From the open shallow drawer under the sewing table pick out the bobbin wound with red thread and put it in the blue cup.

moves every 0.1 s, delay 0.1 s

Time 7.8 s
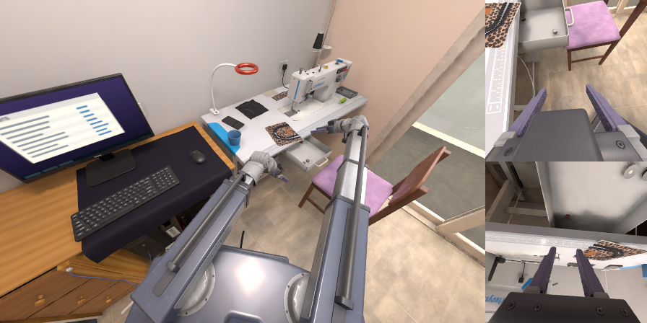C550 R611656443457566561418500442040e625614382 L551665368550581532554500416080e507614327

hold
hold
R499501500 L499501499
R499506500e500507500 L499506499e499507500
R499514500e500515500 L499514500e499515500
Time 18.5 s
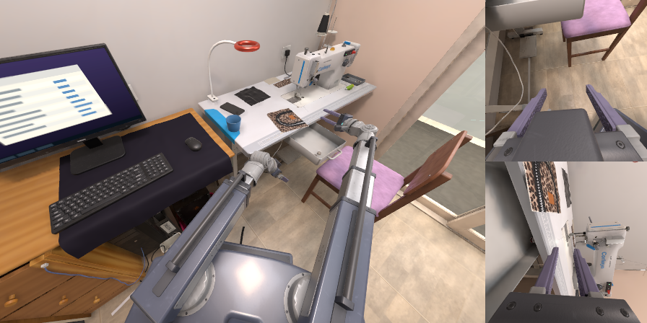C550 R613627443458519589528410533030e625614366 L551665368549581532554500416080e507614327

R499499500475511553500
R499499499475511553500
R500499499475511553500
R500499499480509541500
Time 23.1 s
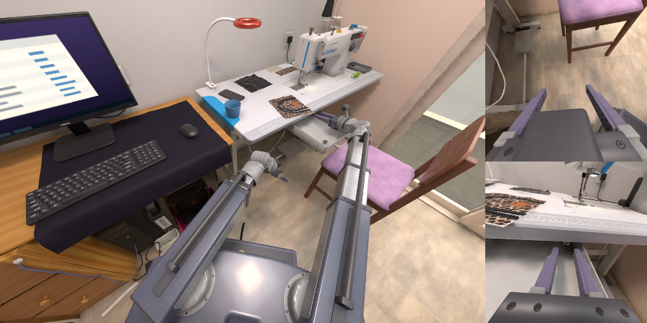C550 R609632449459528587589494544030e623614373 L551665369549581532554500416080e507614327

R497503505499500499500
R497503505499500499500
R497503505498500499500
R497503505
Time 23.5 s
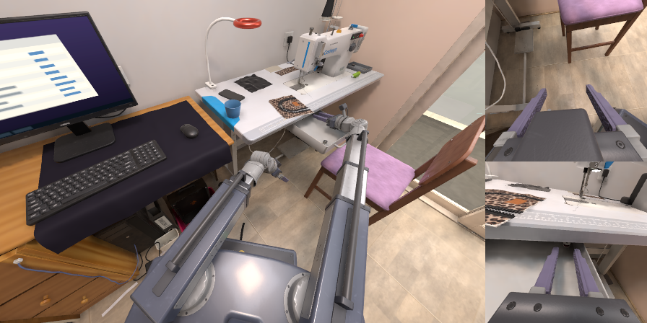C550 R608634451459531586589494544030e621614376 L551665369549581532554500416080e507614327

R498503504499500499500
R498503504499500499500
R498502505499500499500
R497502505
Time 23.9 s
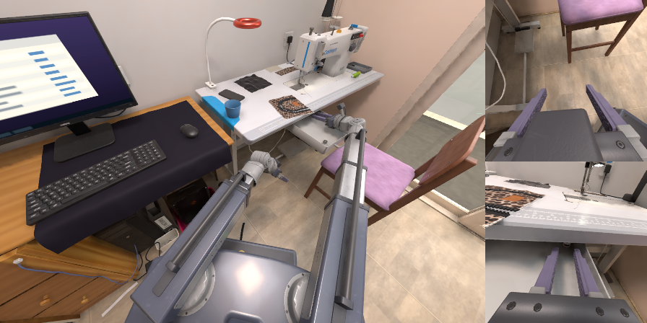C550 R608635453460533585589494545030e621614378 L551665369549581532554500416080e507614327

R497502505499501499500
R497503505
R497503505498500500500
R497502505
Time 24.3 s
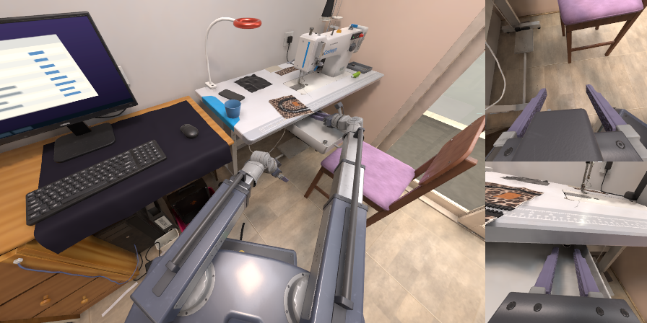C550 R607637455461535585590494544030e619614380 L551665369549581532554500416080e507614327

R497502505499500500500
R496502505499500499500
R497502505
R497501505499500499500
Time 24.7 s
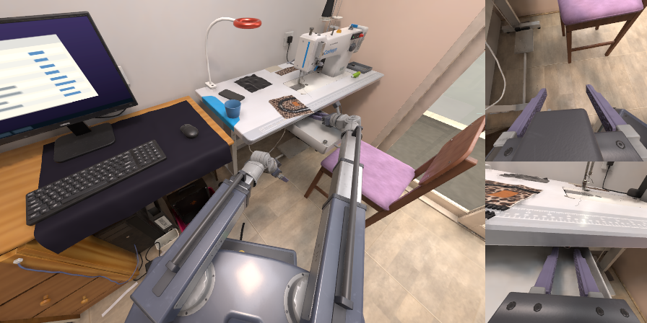C550 R606638457461537584589494544030e619614382 L551665369549581532554500416080e507614327

R497501505
R497501505
R497501505499500499500
R497502505
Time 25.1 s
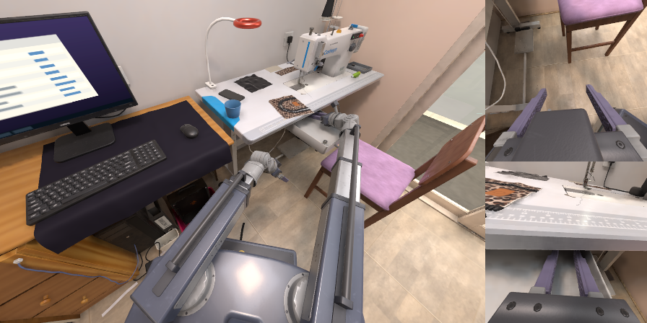C550 R605638459461538584589494544030e618614384 L551665369549581532554500416080e507614327

R497502505
R497501505499500500500
R497501505
R496501505499500500500
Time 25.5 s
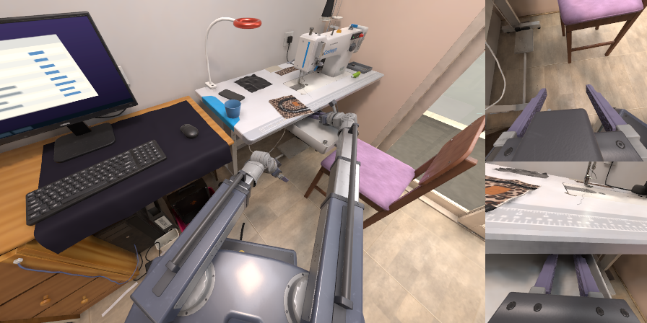C550 R604639461461539583589494545030e617614386 L551665369549581532554500416080e507614327

R497501504
hold
R500499501
hold
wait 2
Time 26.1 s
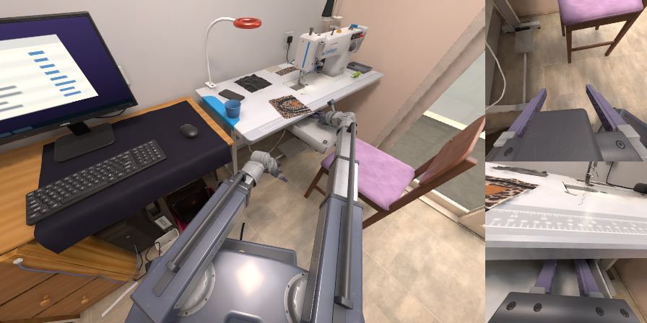C550 R603640462461540583589494545030e616614388 L551665369549581532554500416080e507614327

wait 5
R499500501
R498500503
R497500504500501500500
R497499503
R497499503
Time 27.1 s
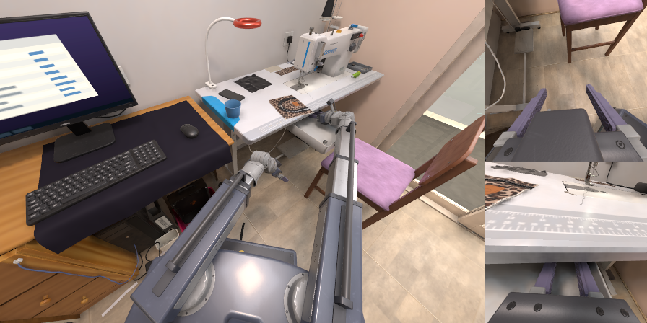C550 R602640464462541583590494544030e616614389 L551665369549581532554500416080e507614327

R498499503
R498500504
R497500504500500499500
R497500504
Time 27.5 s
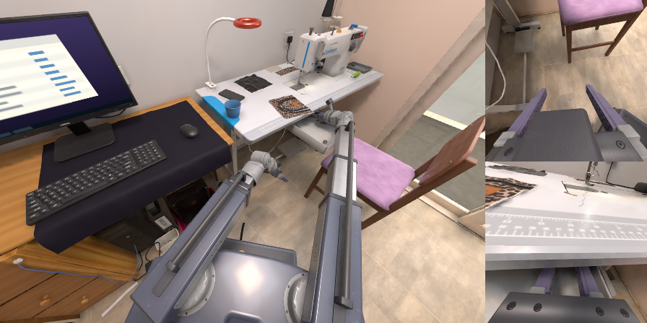C550 R601640465462541583590494544030e615614390 L551665369549581532554500416080e507614327

R497499503
hold
hold
hold
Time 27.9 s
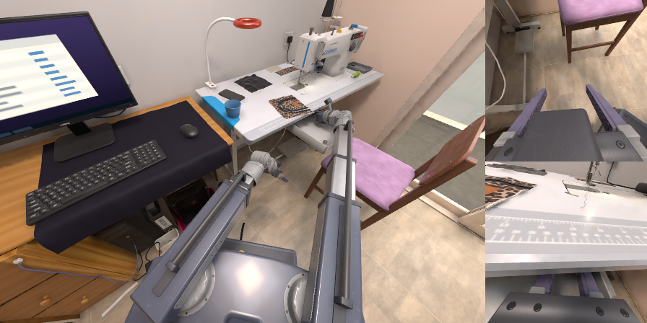C550 R601640466462541583590493544030e614614391 L551665369549581532554500416080e507614327

hold
R499499501
R498499502
R498499503
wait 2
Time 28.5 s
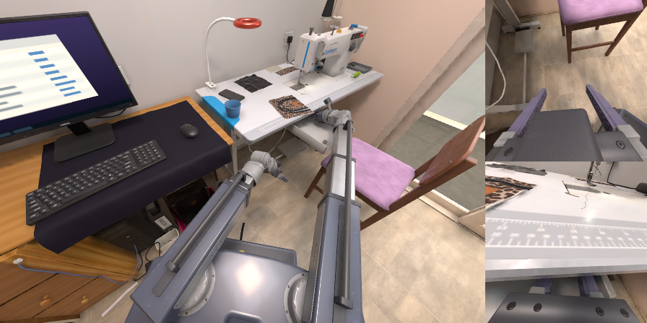C550 R600640467462541583590493544030e613614392 L551665369549581532554500416080e507614327

hold
R499499500500500500495
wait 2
R500499500500500500495
hold
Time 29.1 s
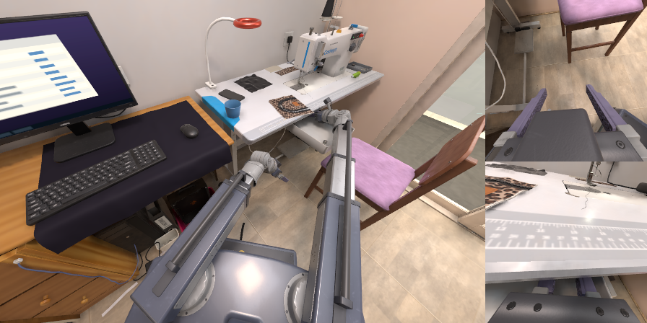C550 R600640467462541583590493544021e613614392 L551665369549581532554500416080e507614327

R500499500500500500495
hold
hold
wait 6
R501498497
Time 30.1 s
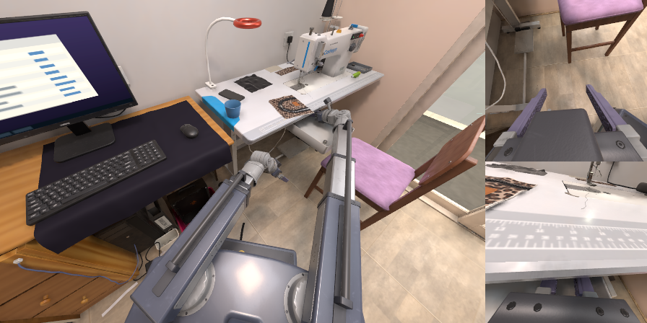C550 R600640467462541583590493544020e613614392 L551665369549581532554500416080e507614327

R502498494501500501500
R504496490
R504495487502500501500
R505494484502499501500
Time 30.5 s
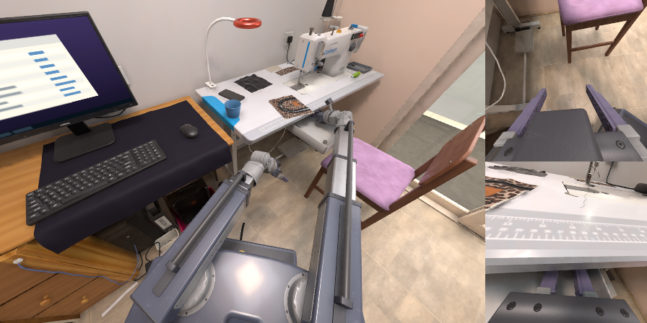C550 R601640464462540584590494544020e615614389 L551665369549581532554500416080e507614327

R506494482502499501500
R508493481503500501500
R508492481503500502500
R507491482504500502500
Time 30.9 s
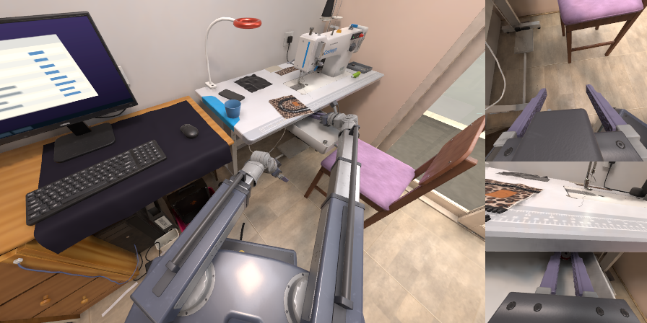C550 R604637457461536585590494544020e617614381 L551665369549581532554500416080e507614327

R507490483504499502500
R507489483505499502500
R507488483505499502500
R507487483505500503500
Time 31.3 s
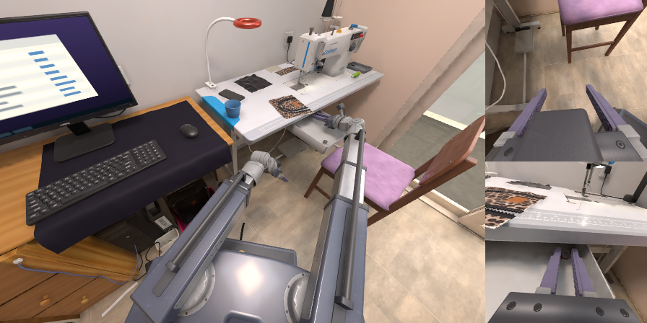C550 R607634450459531586589494545020e620614375 L551665369549581532554500416080e507614327

R508486484506500503500
R507485484506500503500
R507485485506500503500
R506487487506500503500
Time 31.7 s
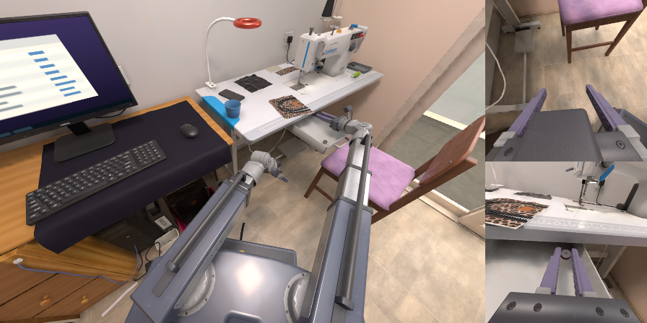C550 R610629444458523588590494544020e623614368 L551665369549581532554500416080e507614327

R505489490505499502500
R502493495
hold
hold
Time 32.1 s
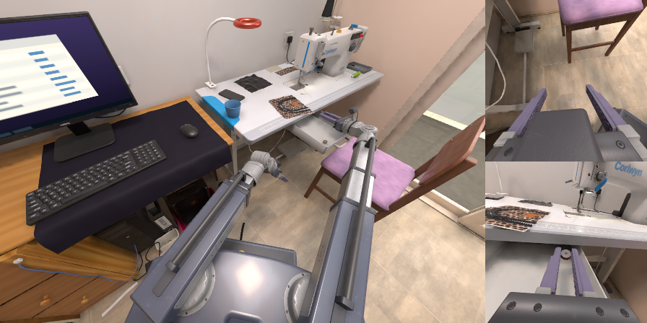C550 R611626442457518589589494545020e625614365 L551665369549581532554500416080e507614327

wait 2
R500499499
R500496499 L500497499
R500492499e499494499 L500493499e500494499
R499487500e499488500 L499487500e500488500
R499481500e499482500 L499481500e500482500
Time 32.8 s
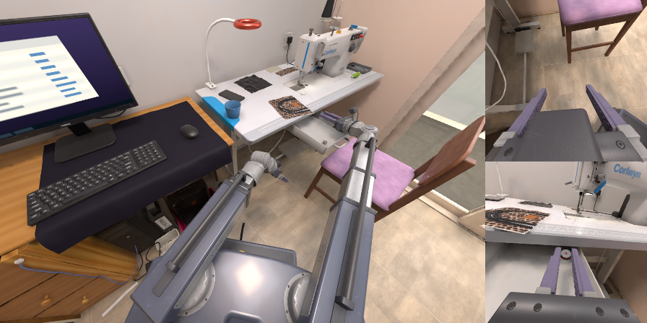C550 R611626441457518589589494544020e625614365 L551665368549581532554500416080e507614327

R499476500e499478500 L499476500e499478500
R500471500e500475499 L500471500e499475499
R500468500e500475499 L500468500e497475498
R500467500e500475499 L500467500e497475497
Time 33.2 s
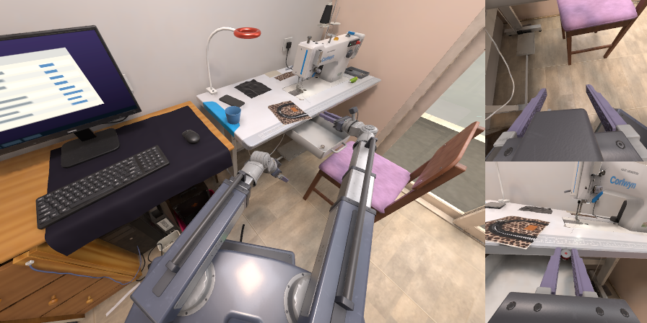C550 R611625442457517589589494544020e625614365 L551665368550580532554500416080e506614327

R499469500e499475499 L500469500e498475498
R499470500e499475499 L500469500e499475499
R499471500e499475499 L500470500e499475499
R500472500e500475499 L499470500e499475499
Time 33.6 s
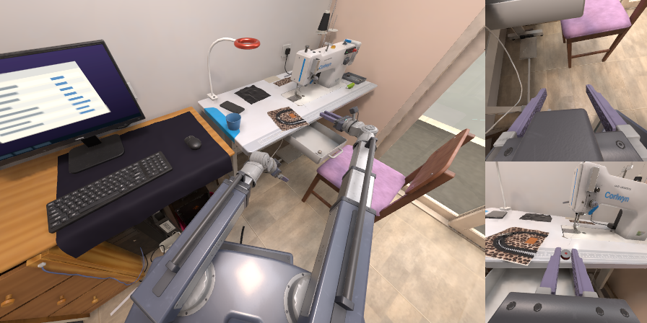C550 R611625442457516589589494544020e625614365 L551664369551580532554500416080e506614327

R500472499e500475499 L499470500e500475500
R500472499e500475499 L499471499e500475499
R499472500e499475499 L500471499e500475499
R499470500e499475500 L500469500e499475499
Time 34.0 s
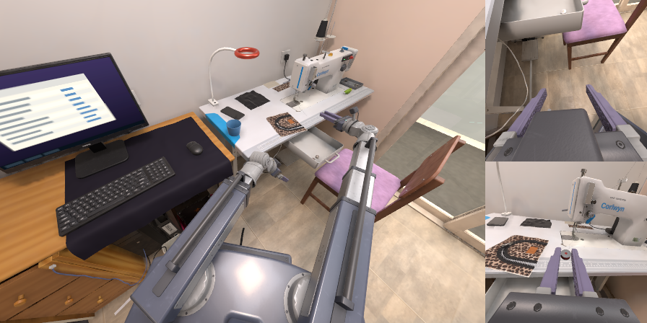C550 R611625441457517589589494544020e625616365 L551665368551580532554500416080e506616327

R499470500e499475500 L500469500e499475500
R500471500e500475499 L500470500e499475500
R500471500e500475500 L500470500e500475499
R500471500e500475499 L500470500e499475500
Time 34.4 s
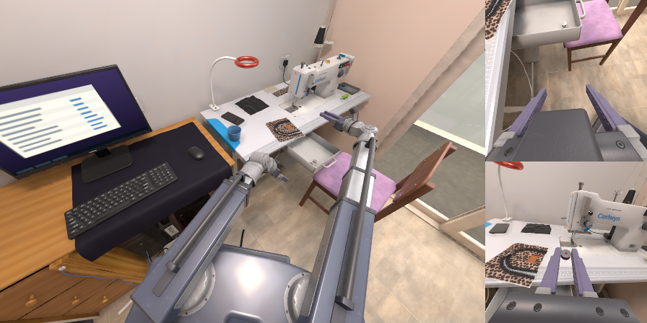C550 R611625442457516589589494544020e625616365 L551664368551580532554500416080e506616327

R499471499e499475499 L499470500e499475499
R499471499e499475499 L499470500e499475499
R500472500e499475499 L499471500e499475500
R500471500e500475500 L500470500e500475499
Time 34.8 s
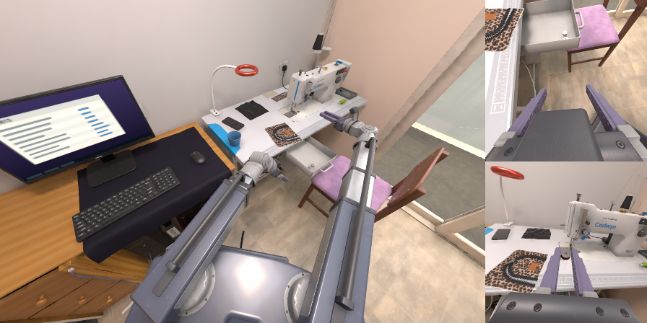C550 R611625442457516589589494544020e625614365 L551664369551580532554500416080e506614327

R500473500e500475500 L500472500e500475500
R499476500e499475500 L500475499e502475501
R499482500e499479500 L499481499e502479502
R499488500e499487500 L499488500e501487501
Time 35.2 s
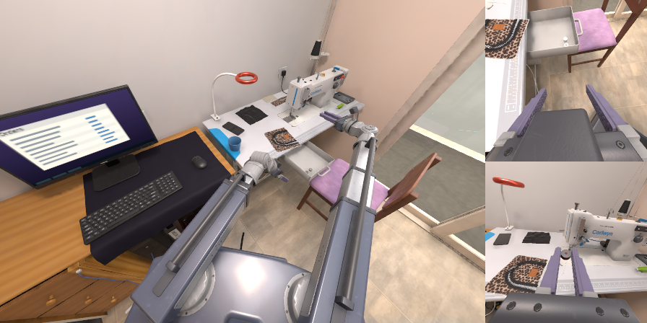C550 R611626442457518589589494544020e625616365 L551665368550581532554500416080e506616327

L499495500
hold
hold
L500499500
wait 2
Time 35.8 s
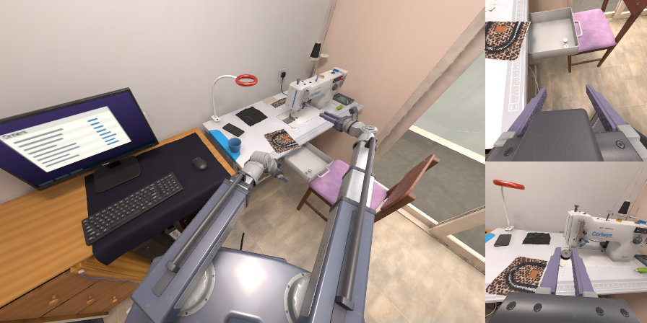C550 R611626442457518589589494544020e625614365 L551665368549581532554500416080e507614327

R487503498498500499500 L490499506500497500500
R473507497497499498500 L480499513500493500500
R456511495495498497500 L469499521500488500500
R448513494494497497500 L463499526500486500500
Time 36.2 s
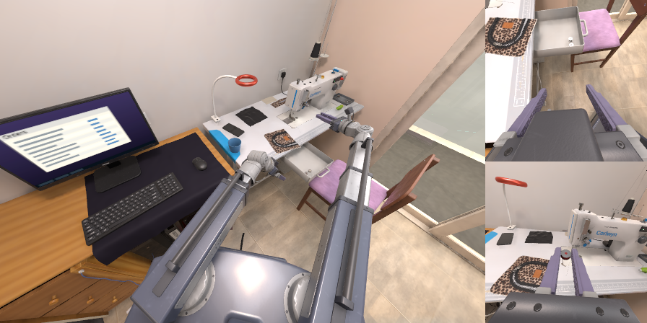C550 R603628441457522587589493546020e617614364 L545665373547581535560500420080e503614329

R444515493493497497500 L459499528500485500500
R442516493493497496500 L457499528500485500500
R442516494493497496500 L456499526500485500500
R443516494493497496500 L456499524500485500500
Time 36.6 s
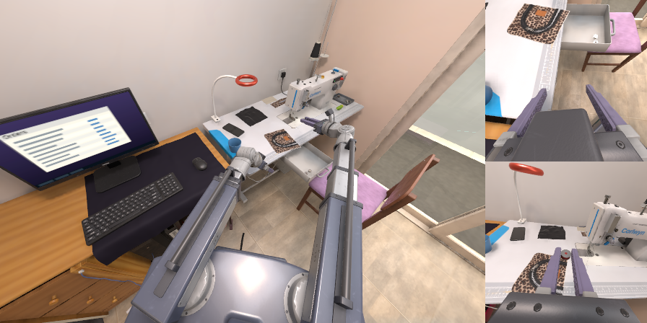C550 R581634438455532583587494550020e600614363 L529665383539581544575499433080e495614333

R443516494492497497500 L455499522500485501500
R443515493493497497500 L455499520501485501500
R443515493493497496500 L453499519501485500500
R443515493493497496500 L452499518500485500500
